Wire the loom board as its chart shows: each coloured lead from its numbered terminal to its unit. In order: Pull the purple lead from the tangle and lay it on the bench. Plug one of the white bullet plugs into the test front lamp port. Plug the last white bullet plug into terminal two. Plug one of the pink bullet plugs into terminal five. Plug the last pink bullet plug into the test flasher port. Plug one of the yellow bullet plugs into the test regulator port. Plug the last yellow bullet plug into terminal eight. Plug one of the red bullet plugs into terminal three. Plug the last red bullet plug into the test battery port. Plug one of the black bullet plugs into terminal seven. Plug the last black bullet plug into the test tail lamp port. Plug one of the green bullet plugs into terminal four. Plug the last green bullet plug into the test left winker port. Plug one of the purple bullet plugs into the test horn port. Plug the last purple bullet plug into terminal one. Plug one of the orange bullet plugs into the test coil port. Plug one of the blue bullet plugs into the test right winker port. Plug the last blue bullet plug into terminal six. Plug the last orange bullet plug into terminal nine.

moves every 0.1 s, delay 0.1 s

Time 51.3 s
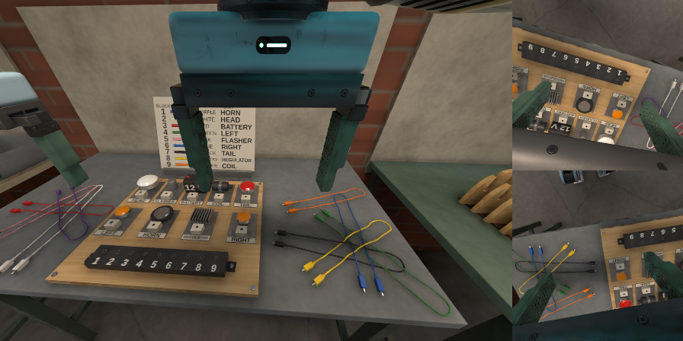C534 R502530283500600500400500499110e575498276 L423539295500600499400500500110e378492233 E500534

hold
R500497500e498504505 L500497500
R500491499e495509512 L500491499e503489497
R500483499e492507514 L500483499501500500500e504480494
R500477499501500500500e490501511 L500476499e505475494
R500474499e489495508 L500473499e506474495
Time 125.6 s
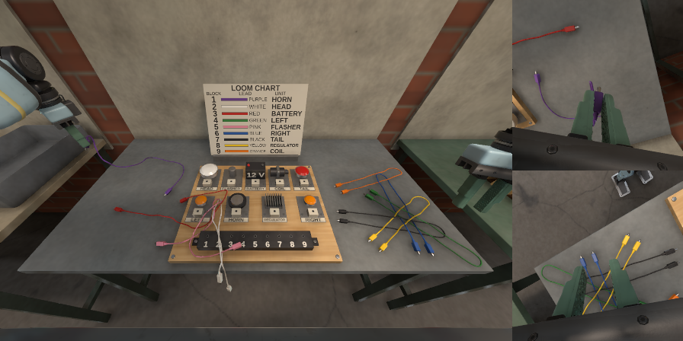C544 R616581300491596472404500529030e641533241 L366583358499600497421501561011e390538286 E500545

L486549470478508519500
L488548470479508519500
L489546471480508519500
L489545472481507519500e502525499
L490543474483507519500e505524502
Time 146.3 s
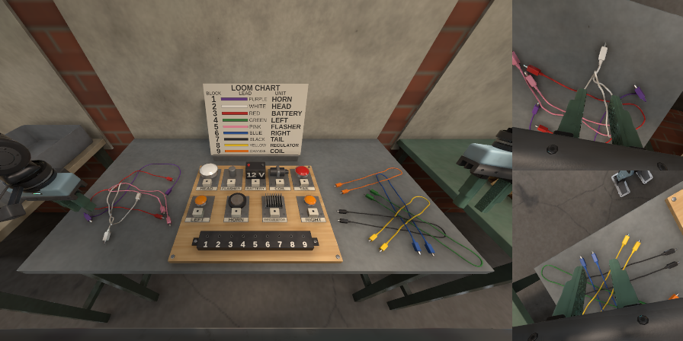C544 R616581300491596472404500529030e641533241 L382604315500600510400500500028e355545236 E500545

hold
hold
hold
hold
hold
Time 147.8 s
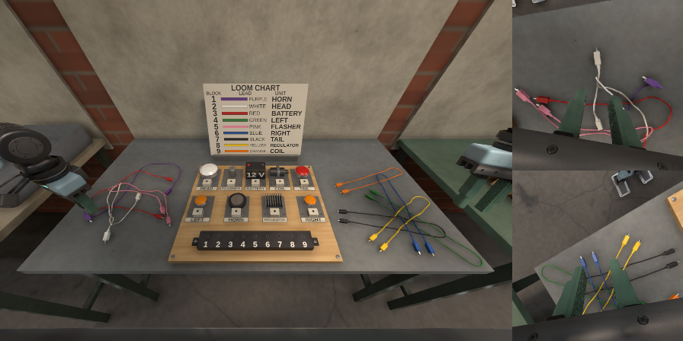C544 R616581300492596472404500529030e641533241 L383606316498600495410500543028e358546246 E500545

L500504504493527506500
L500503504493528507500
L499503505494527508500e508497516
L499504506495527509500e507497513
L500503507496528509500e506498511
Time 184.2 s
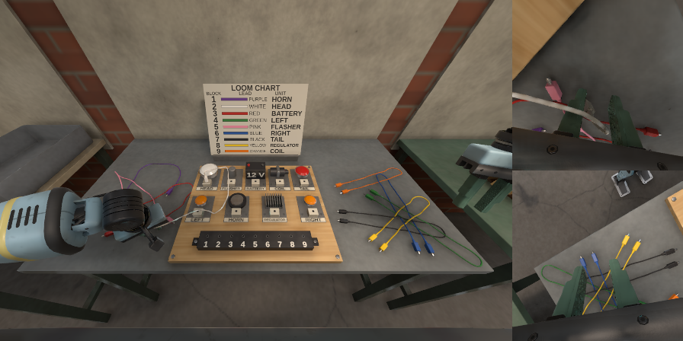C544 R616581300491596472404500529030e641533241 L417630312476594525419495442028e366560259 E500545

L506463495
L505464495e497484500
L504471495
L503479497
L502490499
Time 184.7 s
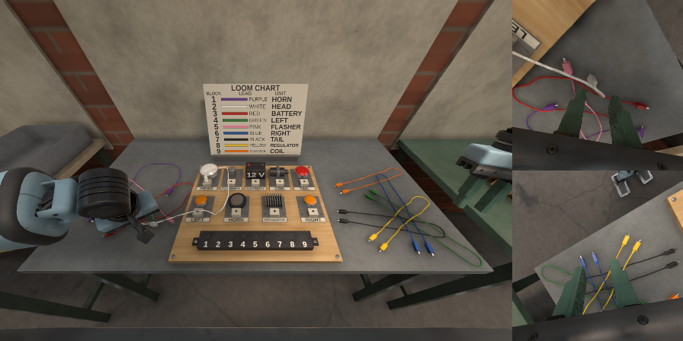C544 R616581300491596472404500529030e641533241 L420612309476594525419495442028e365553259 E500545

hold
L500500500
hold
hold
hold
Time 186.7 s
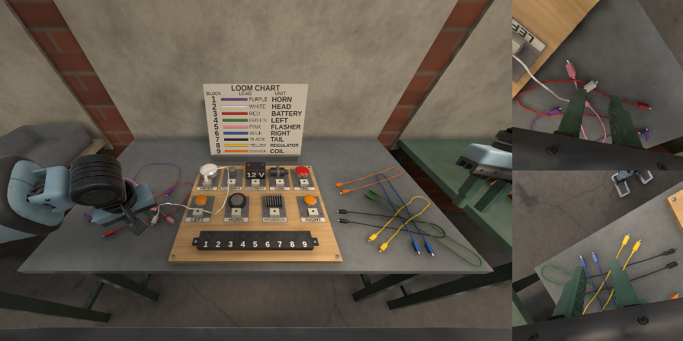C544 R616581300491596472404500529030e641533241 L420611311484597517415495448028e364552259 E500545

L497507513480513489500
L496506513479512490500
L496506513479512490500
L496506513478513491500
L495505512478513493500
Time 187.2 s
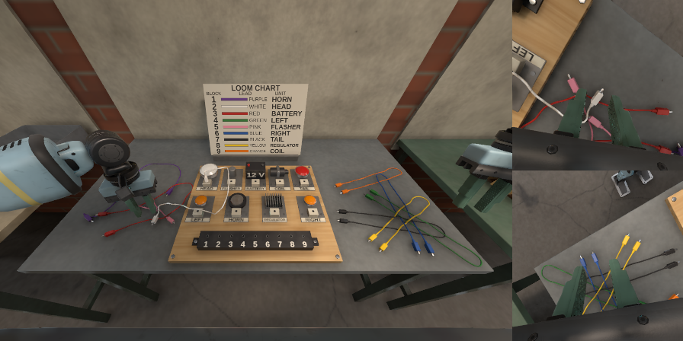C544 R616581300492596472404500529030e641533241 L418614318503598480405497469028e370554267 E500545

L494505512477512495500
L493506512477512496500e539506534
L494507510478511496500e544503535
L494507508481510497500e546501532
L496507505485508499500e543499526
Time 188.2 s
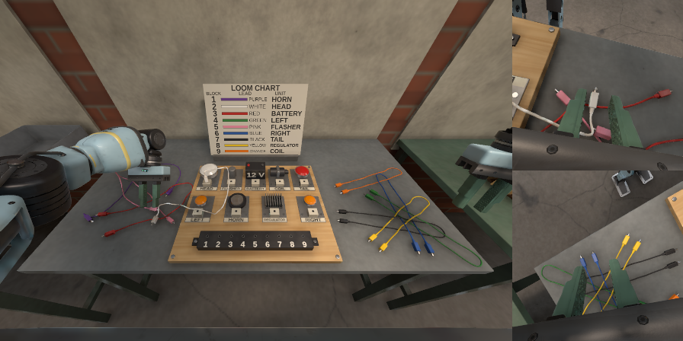C544 R616581300492596472404500529030e641533241 L414619326499569427400500501028e404557293 E500545

L500508497500499500500
L500515493499499500500
L499520491
L499521492
L500520494
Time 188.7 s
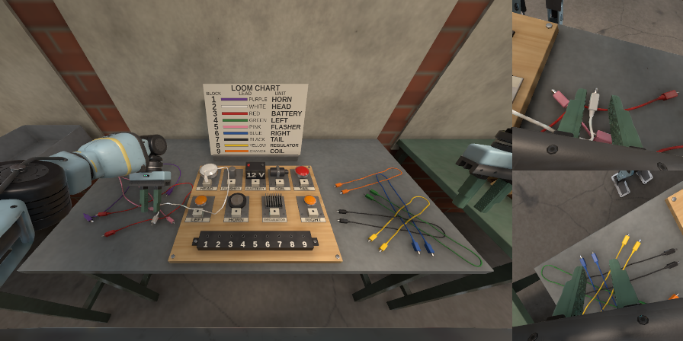C544 R616581300491596472404500529030e641533241 L414624324500568427400500501028e403559292 E500545

L501517496
L501512498
L500506499
L499502500
hold
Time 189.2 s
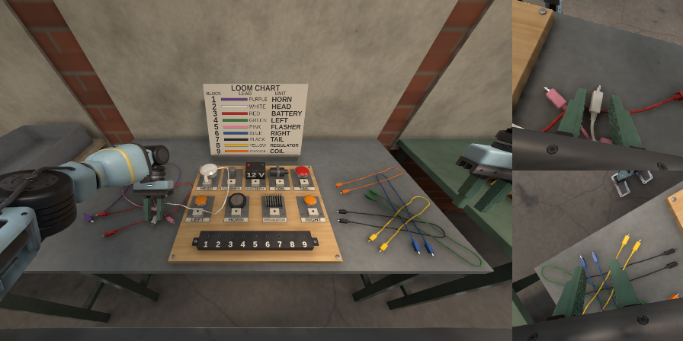C544 R616581300491596472404500529030e641533241 L414632322500568427400500500028e403564291 E500545

hold
L500500500500500500472
hold
hold
hold
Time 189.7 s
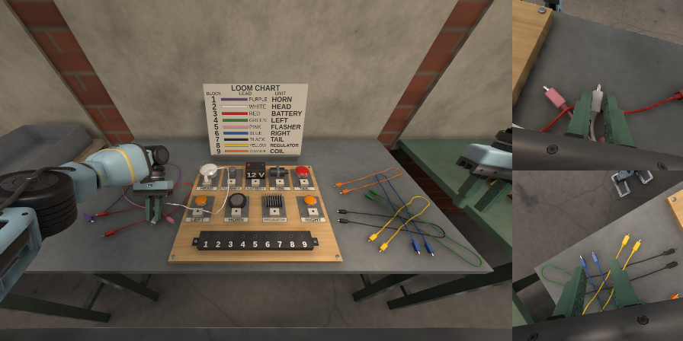C544 R616581300491596472404500529030e641533241 L414632322500568427400500500012e404564291 E500545

hold
hold
L501491500502501500500
L503480500505503500500e482478497
L504464501508506500500e475466493
L506452500511509499500e471460488
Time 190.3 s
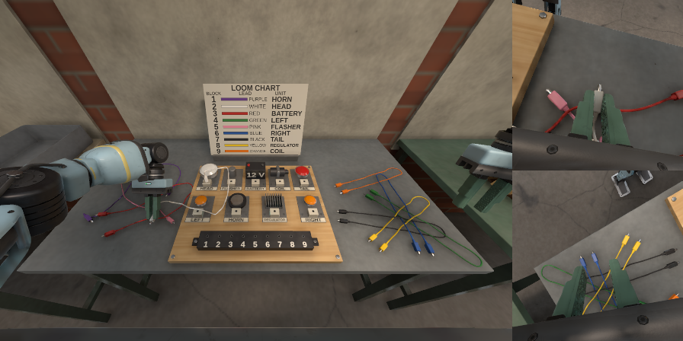C544 R616581300491596472404500529030e641533241 L414628322498571429400500503011e400559291 E500545

L509444501515511498500e471458485
L512442503517513497500e475460483
L516447506519515496500e481466485
L520455509520516494500e487471487
L524466513521517493500
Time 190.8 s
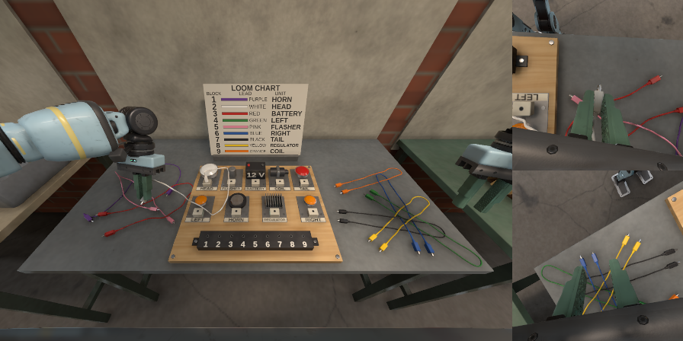C544 R616581300491596472404500529030e641533241 L420600323488588454403500525011e386538283 E500545

L528476515521518491500
L530487515520518490500
L531491513520517489500
L532493508520517487500
L533493501519517486500
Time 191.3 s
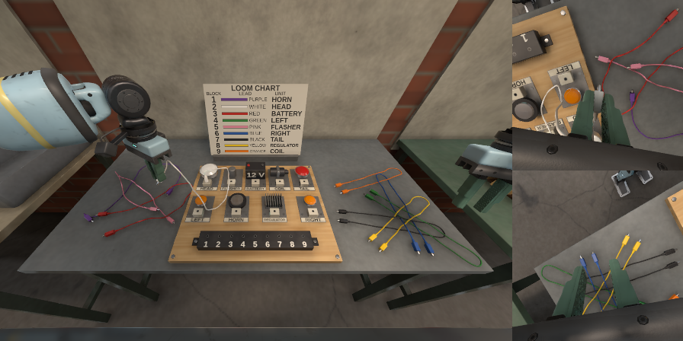C544 R616581300491596472404500529030e641533241 L434589330496600493416500555011e382532279 E500545

L534493493517517485500
L534493486516517484500e483505483
L534492478515517483500
L535492471514517482500
L535495466513517481500
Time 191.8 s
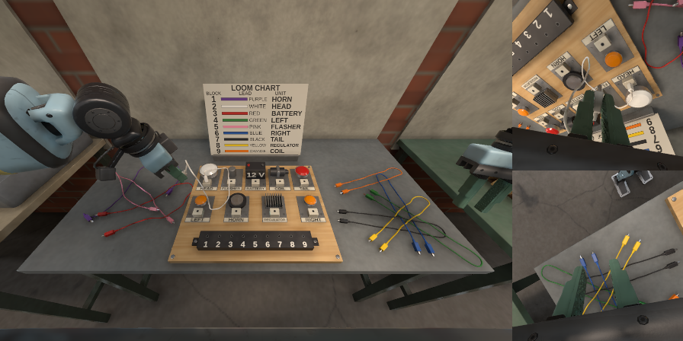C544 R616581300491596472404500529030e641533241 L453585325526594521438500578011e373535270 E500545

L534500465512517480500
L532515467510517480500
L528531471508516481500
L518548481505512485500e494528489
L509558491503508490500
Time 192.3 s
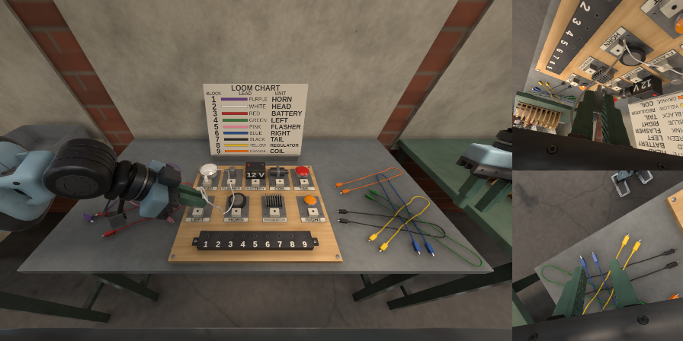C544 R616581300491596472404500529030e641533241 L470590307564573525465499594011e365546260 E500545

L504556497502505494500
L502548499501503497500
L500536500
L499527499
L499515499
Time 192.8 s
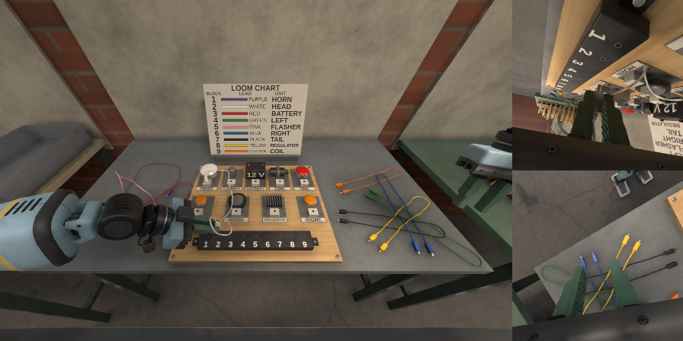C544 R616581300491596472404500529030e641533241 L473615305574564520474500596011e366559260 E500545

hold
hold
hold
hold
hold
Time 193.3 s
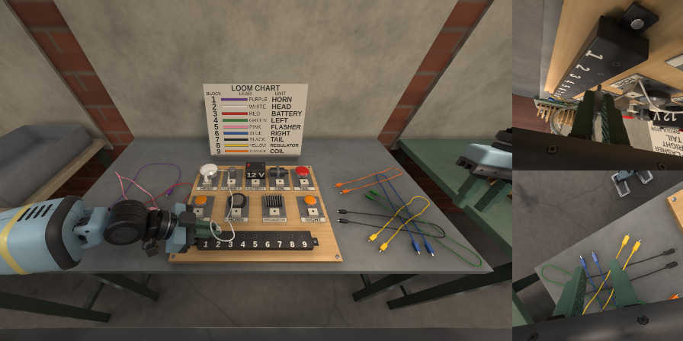C544 R616581300491596472404500529030e641533241 L473619305574564520473500596011e366560260 E500545

hold
hold
L498504499500500498500
L496508498
L497510498501500498500
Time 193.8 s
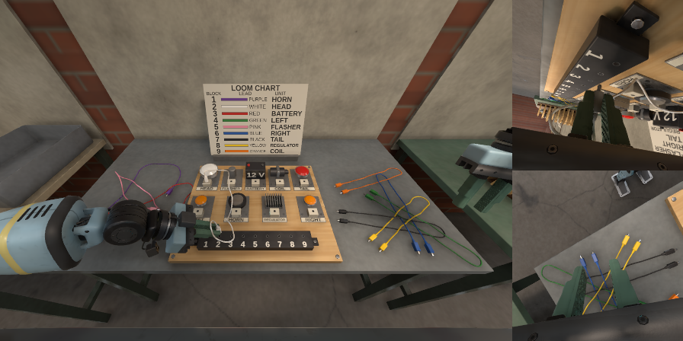C544 R616581300491596472404500529030e641533241 L473619305574564520473500596011e366561259 E500545

L499509499
L500508500500500500500
L500508500
L499511500
L499512500e502501504
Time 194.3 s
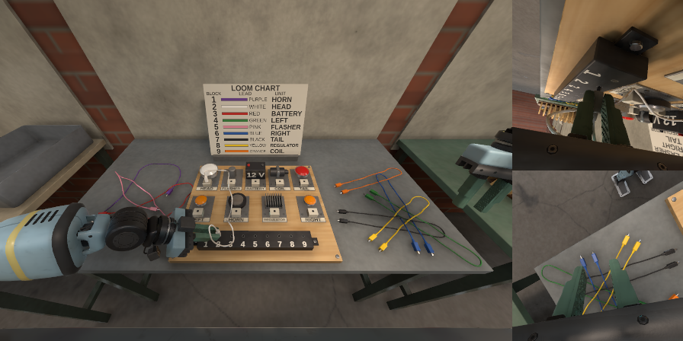C544 R616581300491596472404500529030e641533242 L472623304576562521474500596011e366563259 E500545

hold
hold
L499503500
L499501500
L499500500
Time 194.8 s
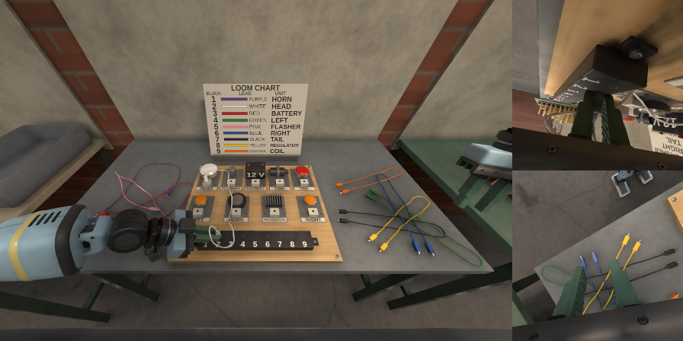C544 R616581300491596472404500529030e641533241 L472624304576561521474500596011e366562259 E500545

hold
hold
L499500500500500500510
hold
hold
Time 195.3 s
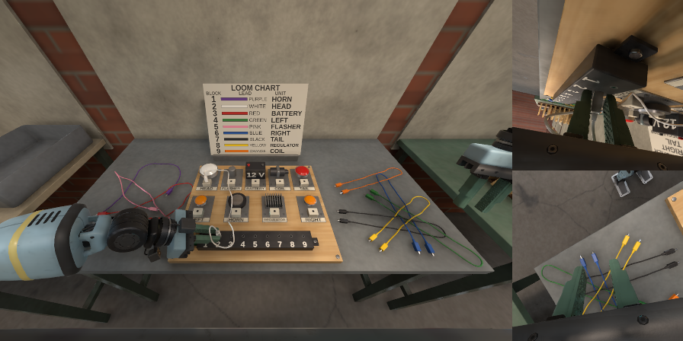C544 R616581300491596472404500529030e641533241 L472624304576562521473500596021e366562259 E500545

hold
L496496499
L490488498
L485478497500498502500
L482469497499495504500
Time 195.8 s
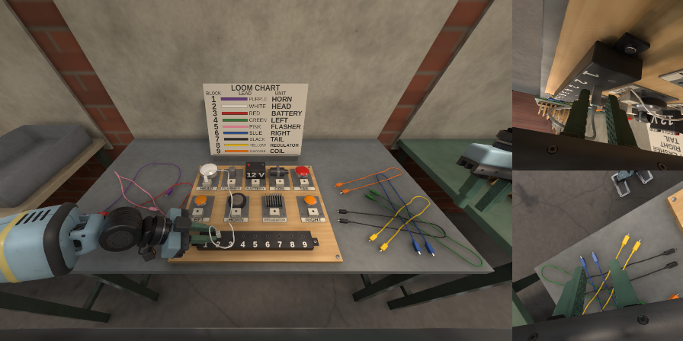C544 R616581300491596472404500529030e641533241 L469621303575562521473500596021e365560257 E500545

L483464500496490507500
L486461506494485511500
L486468513493481514507
L484479520491479515500
L481490524490479515500e512486524
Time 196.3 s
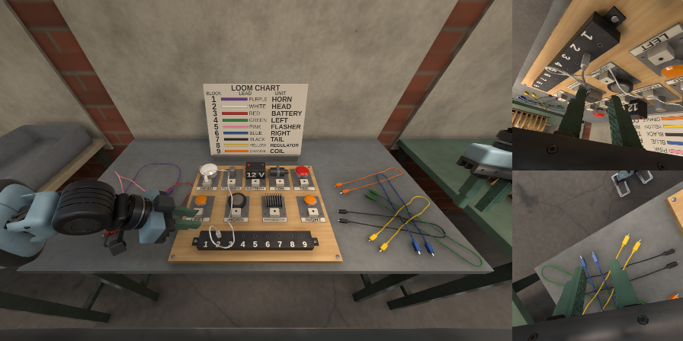C544 R616581300491596472404500529030e641533241 L460603307555577532450500586028e361551253 E500545

L479498526489478514500e514486526
L479503527488478513500
L479505527486479512500
L479503526486479510500
L479502523486479509500
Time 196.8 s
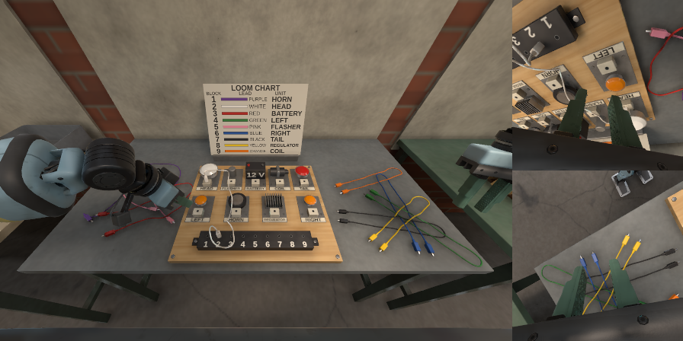C544 R616581300492596472404500529030e641533241 L449603321521594528420501560028e369546266 E500545

L479502520485479508500
L480502517484479507500
L481502514483479506500
L481502511483479505500e517495516
L481502507483479503500
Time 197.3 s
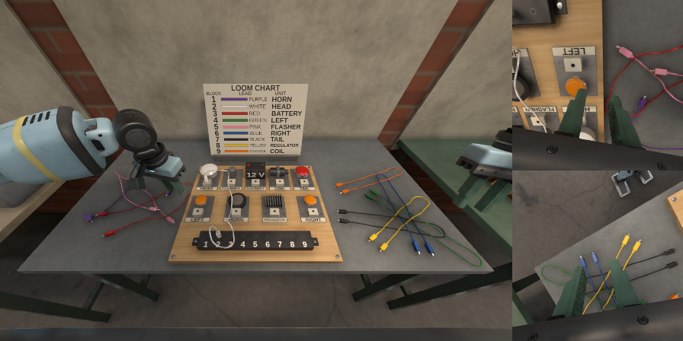C544 R616581300492596472404500529030e641533241 L438604330501600503403501523028e378544277 E500545

L482501504483479502500
L483502501482479500500
L484500499482479499500
L485500497483479498500
L485500494483479496500
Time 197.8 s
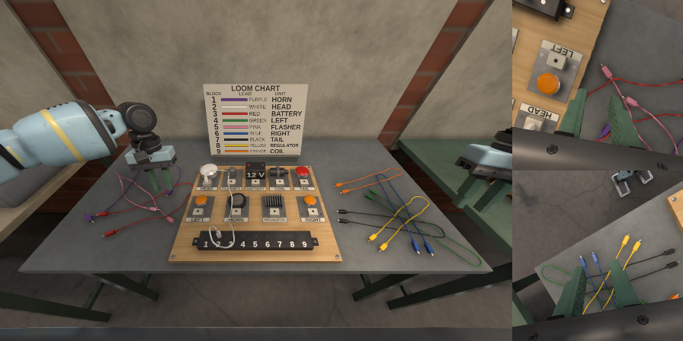C544 R616581300491596472404500529030e641533241 L429604332505596471401500484028e384545282 E500545

L485500493483479495500
L486500492484479494500
L487502493485478492500e495508497
L487504494485478491500
L487512496486479490500
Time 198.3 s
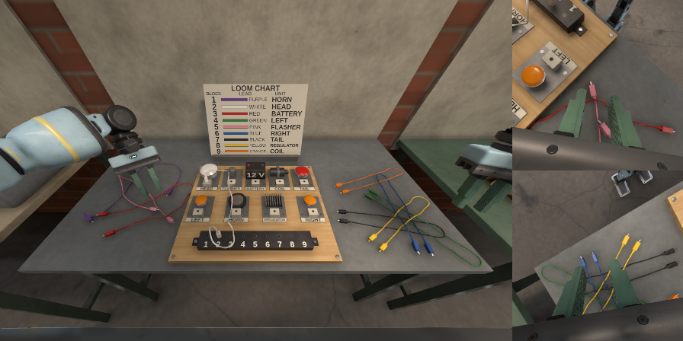C544 R616581300491596472404500529030e641533241 L422604328532581451416500446028e383549281 E500545

L489523500487479489500
L491533502489481489500
L494537504491484490500
L497533504494488492500
L498525503496491495500
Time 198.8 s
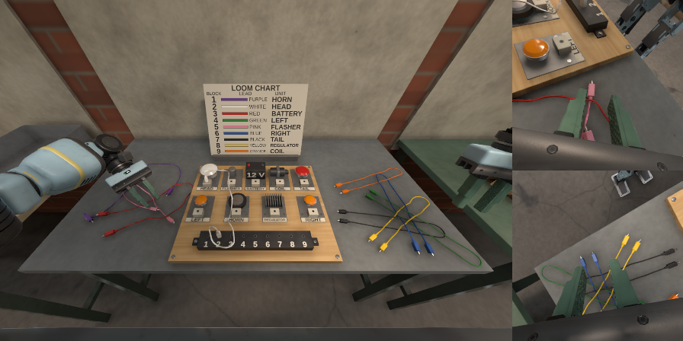C544 R616581300491596472404500529030e641533241 L417619329562561452439500421028e385562281 E500545

L498515502498495497500
L499506501499498499500
hold
hold
L500500500
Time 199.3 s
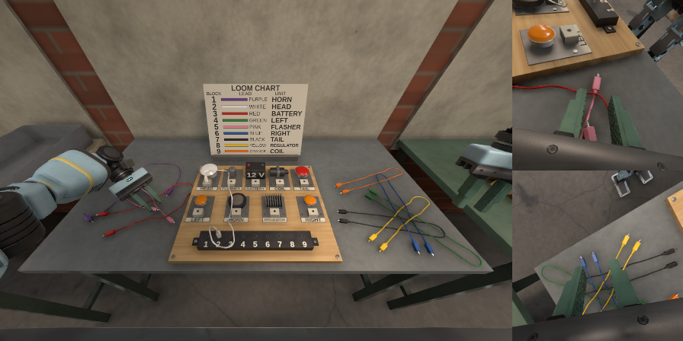C544 R616581300491596472404500529030e641533241 L417624330568557454444500417028e389568282 E500545

L501501499500500500491
L508503496501500501500
L515505492
L520508488502501502500e484496489
L522512487502501502500e487497490
L517514491501500502500
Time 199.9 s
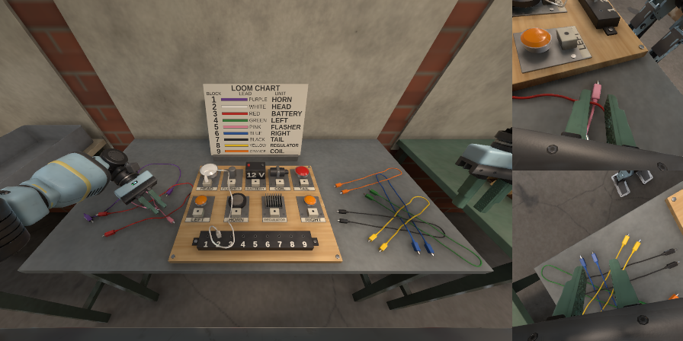C544 R616581300491596472404500529030e641533241 L422627326566559455444500417019e384567279 E500545

L508516495
L503512498
L501507499
L500503500
hold
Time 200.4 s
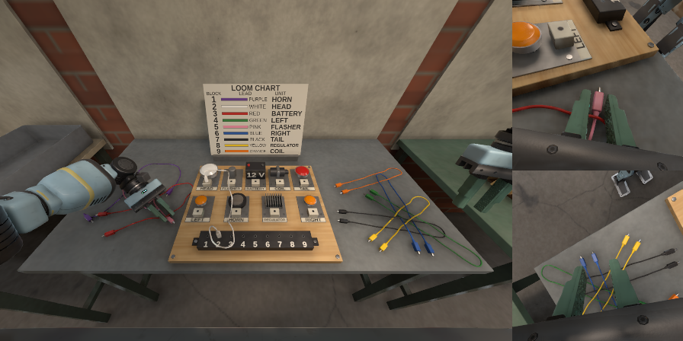C544 R616581300491596472404500529030e641533241 L427633323565561455444500417019e383569277 E500545

hold
L500500500500500500481
hold
hold
hold
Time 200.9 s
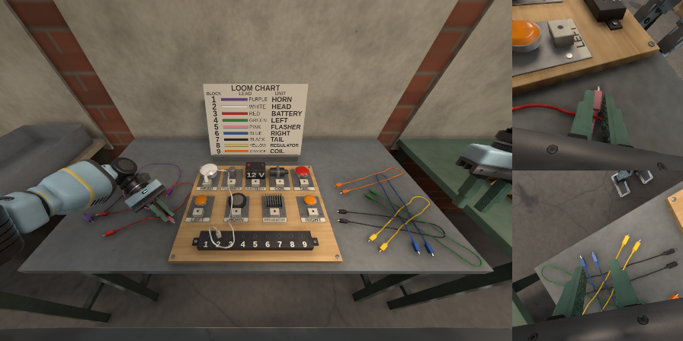C544 R616581300491596472404500529030e641533241 L427633324565561455444500417011e384569277 E500545

hold
hold
L504499494
L506497487500501500500
L504497480500505500500
L501498477500509500500
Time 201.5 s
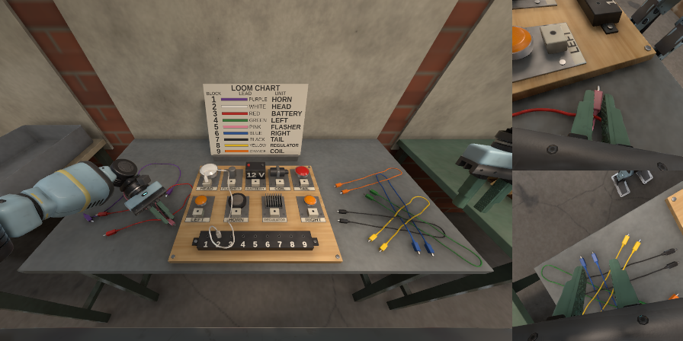C544 R616581300491596472404500529030e641533241 L429632320565561454443500418011e381568275 E500545

L499500473500513500500
L497500471500514500500
L496500470499514500500e492494494
L496499471499514500500
L497499478500511500500
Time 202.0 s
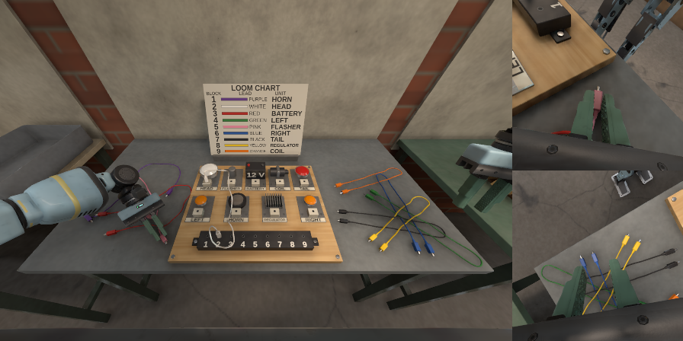C544 R616581300491596472404500529030e641533241 L427632305552561440425500434011e376566271 E500545

L498499484500508500500
L499500491
hold
hold
L500500501500501499500
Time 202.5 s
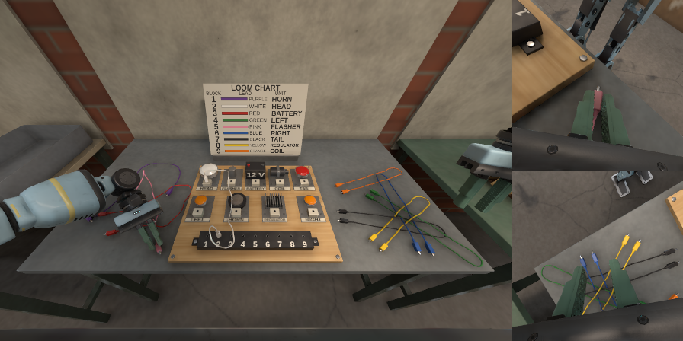C544 R616581300491596472404500529030e641533241 L426632299546561436419500441011e374565269 E500545

hold
L500500500500500500500
hold
hold
hold
L499490501502501501500
